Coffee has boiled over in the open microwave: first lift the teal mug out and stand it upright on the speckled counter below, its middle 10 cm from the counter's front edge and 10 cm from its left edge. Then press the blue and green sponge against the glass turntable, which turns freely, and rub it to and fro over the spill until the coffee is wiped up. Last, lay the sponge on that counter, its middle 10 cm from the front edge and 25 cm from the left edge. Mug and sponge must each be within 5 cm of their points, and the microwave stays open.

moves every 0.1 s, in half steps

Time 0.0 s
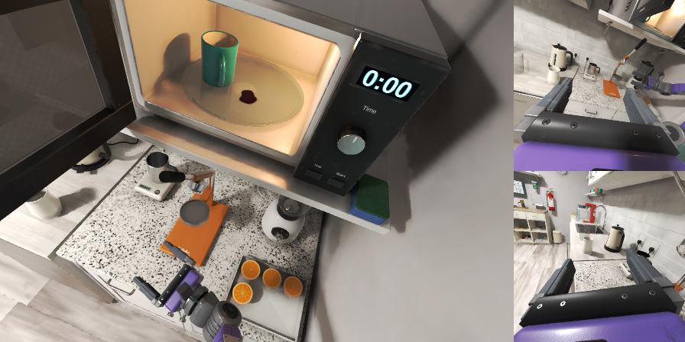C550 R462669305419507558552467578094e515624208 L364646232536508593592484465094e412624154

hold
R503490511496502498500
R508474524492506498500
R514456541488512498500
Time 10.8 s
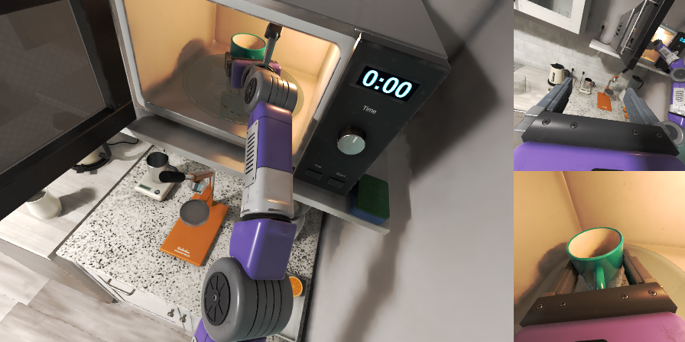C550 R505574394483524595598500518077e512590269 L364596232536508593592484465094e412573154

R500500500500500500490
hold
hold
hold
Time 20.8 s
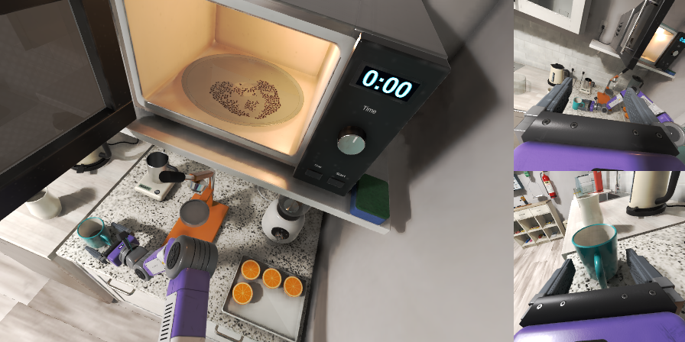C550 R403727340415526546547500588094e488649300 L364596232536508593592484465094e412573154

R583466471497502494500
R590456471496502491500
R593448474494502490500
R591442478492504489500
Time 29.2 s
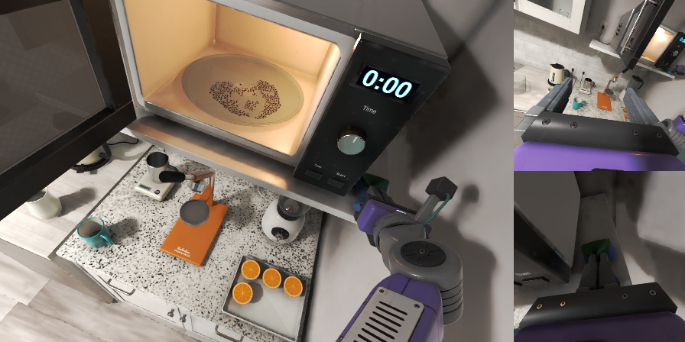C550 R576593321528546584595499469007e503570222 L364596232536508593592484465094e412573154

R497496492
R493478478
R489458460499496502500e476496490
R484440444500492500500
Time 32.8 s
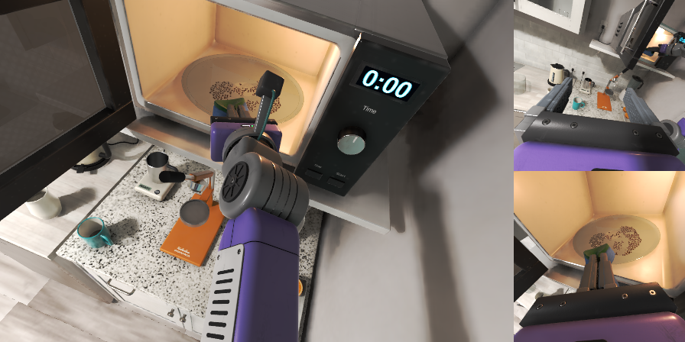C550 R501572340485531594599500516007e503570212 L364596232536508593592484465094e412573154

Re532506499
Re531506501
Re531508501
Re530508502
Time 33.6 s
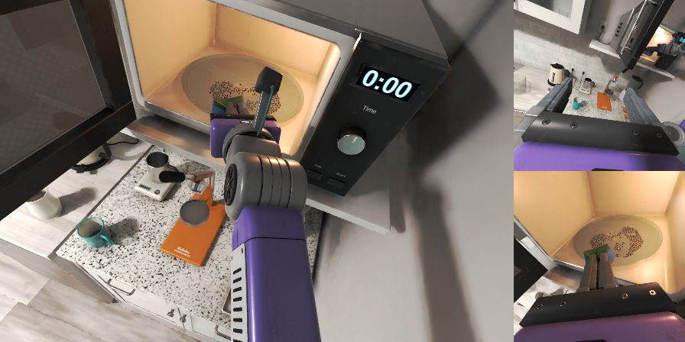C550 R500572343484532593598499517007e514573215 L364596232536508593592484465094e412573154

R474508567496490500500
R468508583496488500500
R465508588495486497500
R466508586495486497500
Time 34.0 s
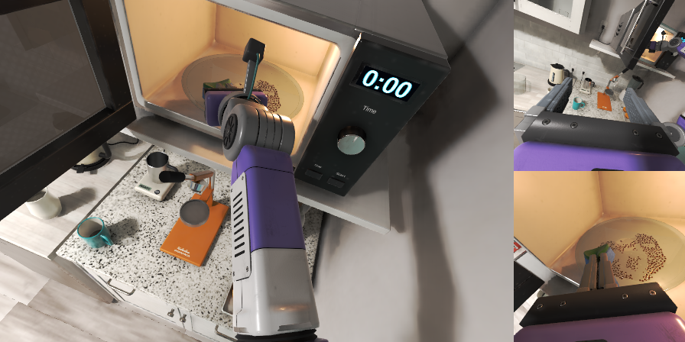C550 R494574361476536590596499527007e514574234 L364596232536508593592484465094e412573154

R466510586496486500500
R467512584496486500500
R470522575492486498500
R476530559488488496500
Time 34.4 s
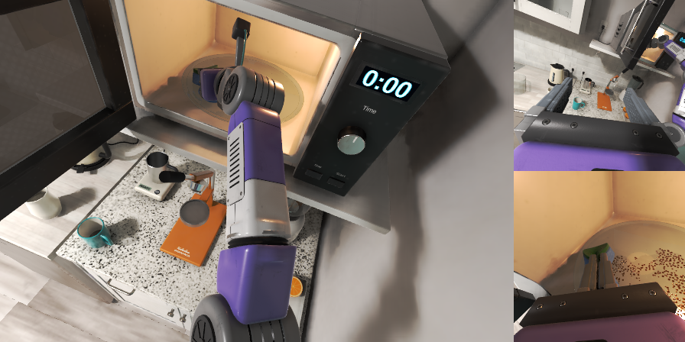C550 R487577376468541585593500535007e510581256 L364596232536508593592484465094e412573154

R483532541489490494500
R492532528491494495500
R523526521493506496500
R555520520495520497500
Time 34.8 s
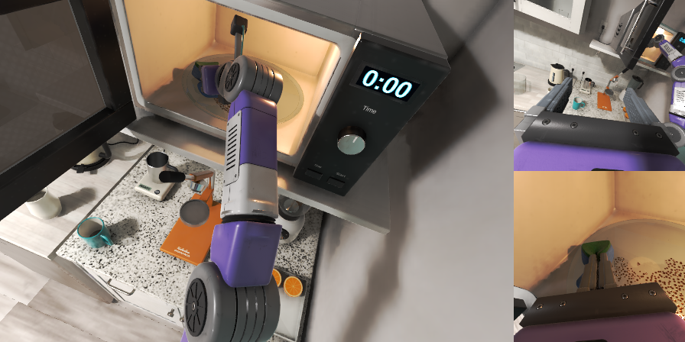C550 R488580382468546583593500536007e507587267 L364596232536508593592484465094e412573154

R579518521496528498500
R592518523496532498500
R592520523496530498500
R572520518497522496500
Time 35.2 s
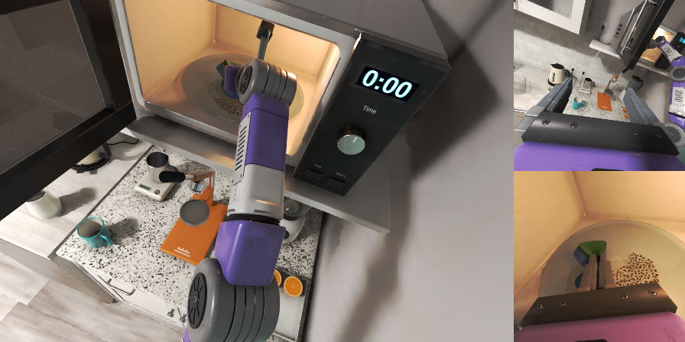C550 R503580386484545588598501518007e507588268 L364596232536508593592484465094e412573154

R526518493496508495500
R480518469496496495500
R454518451496488495500
R440518442495484497500
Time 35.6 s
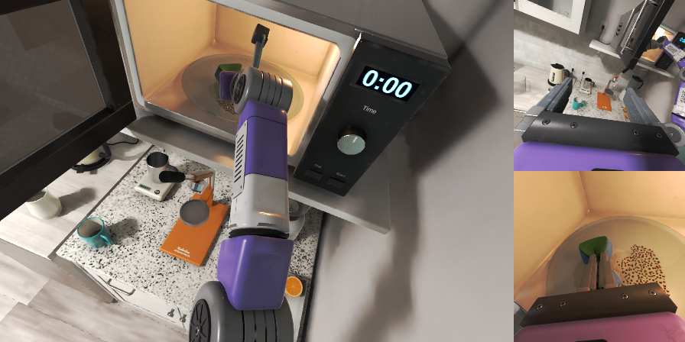C550 R500580380482545588598500520007e509583260 L364596232536508593592484465094e412573154

R437518444495482497500
R445520458494486499500
R482520495494496499500
R523520533493506501500
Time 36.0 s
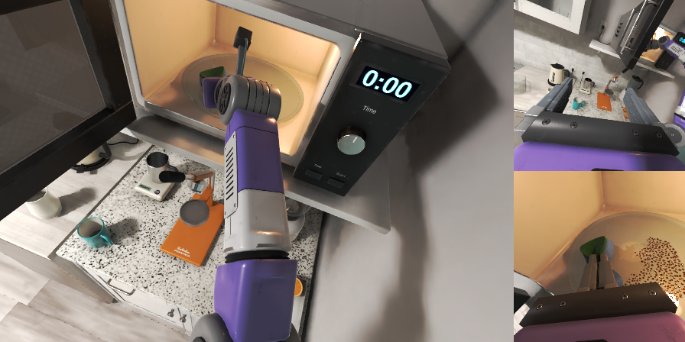C550 R492580374476545586596499527007e510579252 L364596232536508593592484465094e412573154

R551520558493512501500
R559518567496514500500
R560518566496514498500
R556520552496514498500
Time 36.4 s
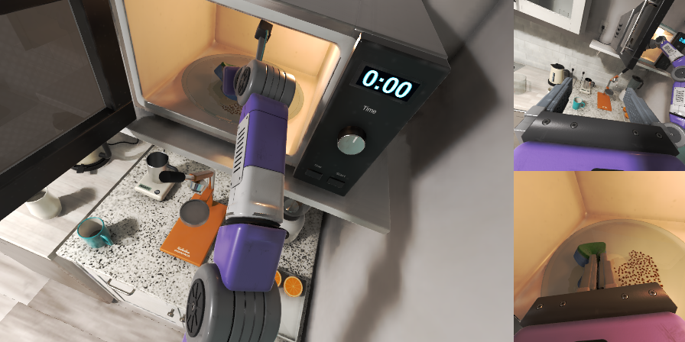C550 R501580384482545587598500520007e507587266 L363596231536508593592484465094e412573154

R542520511496512498500
R530518468496512498500
R522516453497510496500
R518518462496508495500
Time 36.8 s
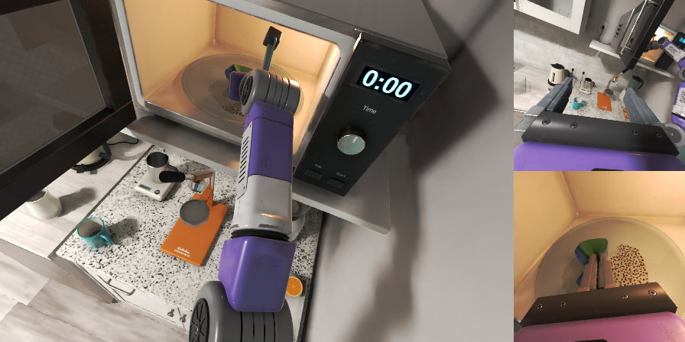C550 R506580379489545589599500512007e509583260 L364596232536508593592484465094e412573154

R515518472495506497500
R511518474495506497500
R510516472495506497500
R508516468
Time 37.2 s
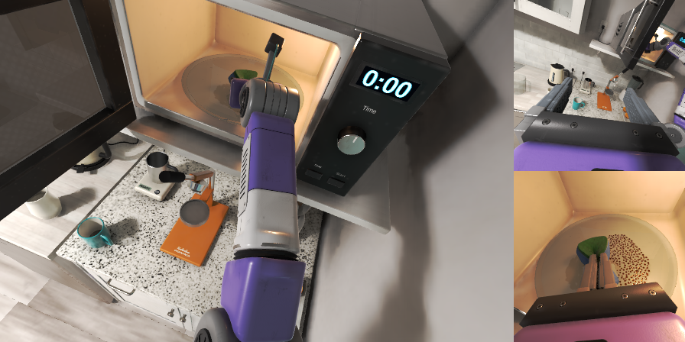C550 R508580374492545589600500509007e511579252 L364596232536508593592484465094e412573154

R508516468494504499500e489482465
R508518472494504499500e485484469
R508516472494504499500e488486471
R509516473e496490473
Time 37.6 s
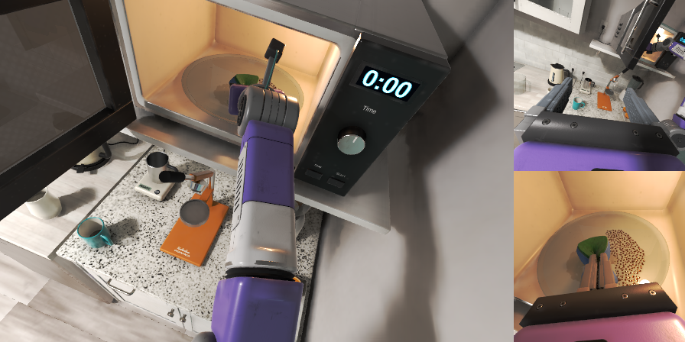C550 R508580370494545589600499507007e509576246 L364596232536508593592484465094e412573154

R510518476493504501500e498492478
R511518479e497494480
R508518480e497494480
R508520480496502500500e497494480
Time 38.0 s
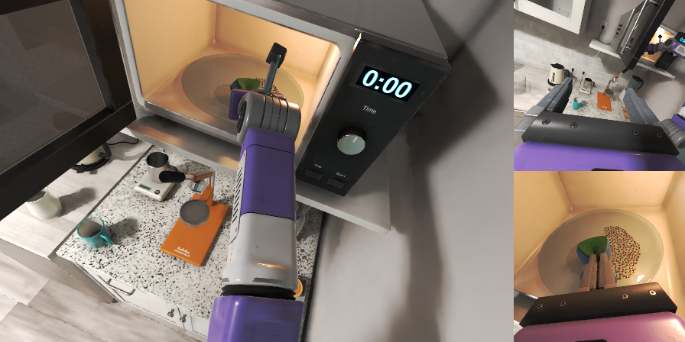C550 R509580366496545589600499505007e508574242 L364596232536508593592484465094e412573154

R508520480e497494480
R508520481493502501500e500496487
R497520496493498501500e504500502
R485518512493494501500e499504515
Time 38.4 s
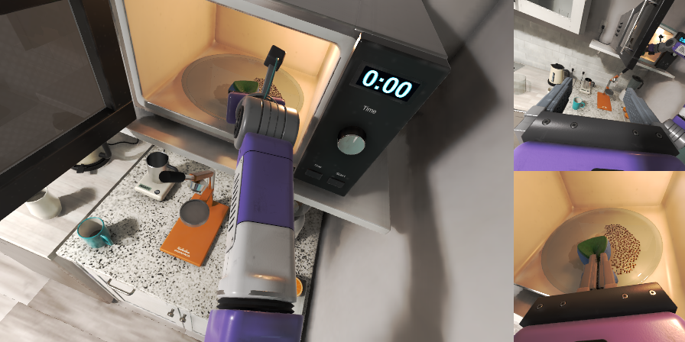C550 R508580364495545589600499506007e507574239 L364596232536508593592484465094e412573154

R476518519493492501500e488504523
R461518527496486500500e469504533
R445518536496478500500e455508546
R435518547496472500500
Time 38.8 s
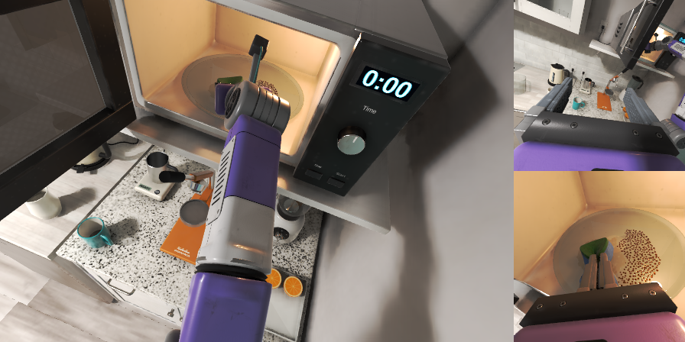C550 R498580370484546587598499518007e501575246 L364596231536508593592484465094e412573154

R428518555496468500500
R434518553497468501500
R444516545497472501500
R478516534
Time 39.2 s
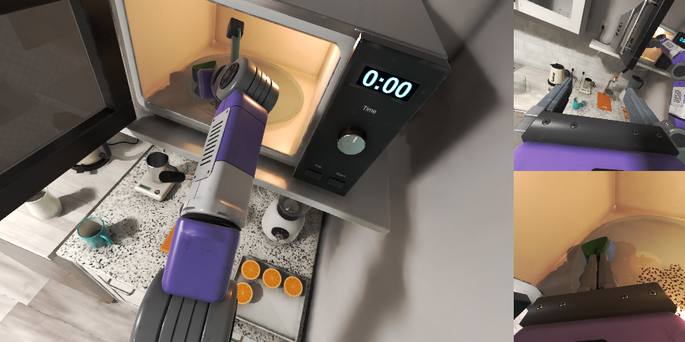C550 R485581379467546582593499538007e495581261 L364596232536508593592484465094e412573154

R518516525497502501500
R551516523497516501500
R570516526497524501500
R578516528497524501500
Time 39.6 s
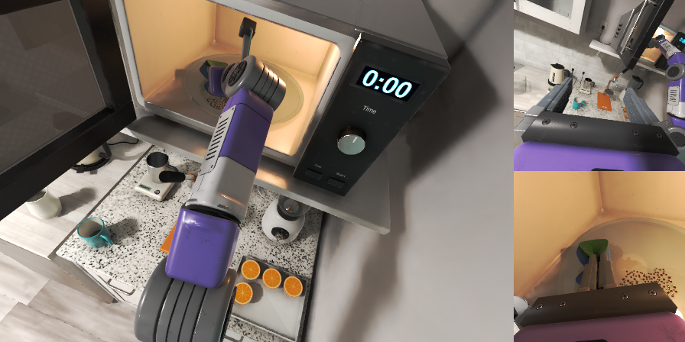C550 R492580383474546585595500530007e495584266 L363596231536508593592484465094e412573154

R576516527496522498500
R548516507496516498500
R507516479496504498500
R474514455496494498500
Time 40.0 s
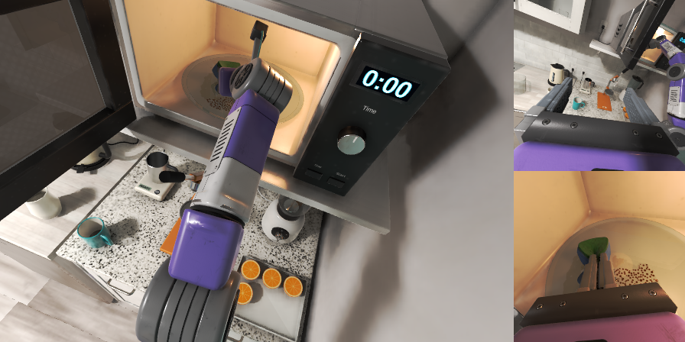C550 R498581382480546587597500523007e496584265 L364596232536508593592484465094e412573154

R459514440496490498500
R454516437496488498500
R454518442496488500500
R475518474
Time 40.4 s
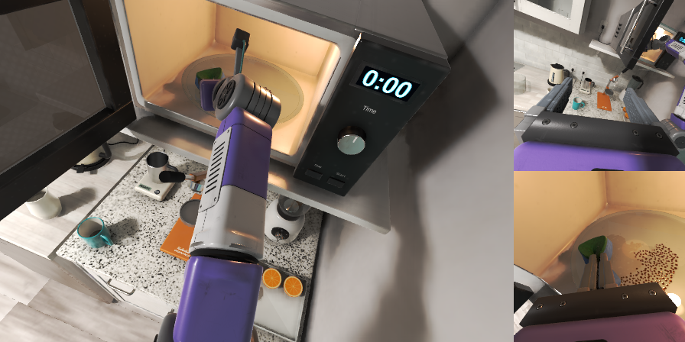C550 R489580370473545585595499530007e500576249 L364596232536508593592484465094e412573154

R515518515494504499500
R547518548494514499500
R564516563496518500500
R572516565497518501500
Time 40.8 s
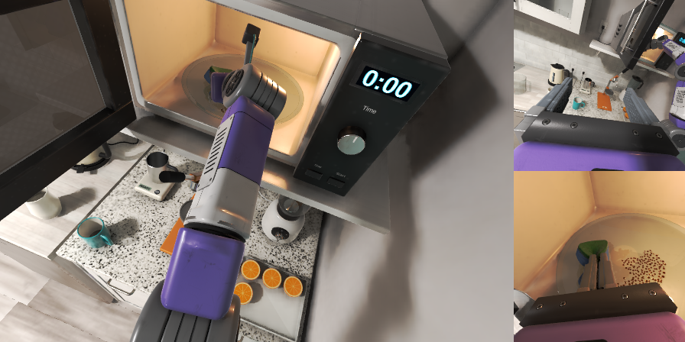C550 R497580379481546587598499522007e496579258 L363596231536508593592484465094e412573154

R571516562497516501500
R561516534498514499500
R548516496498514499500
R542514463496516498500
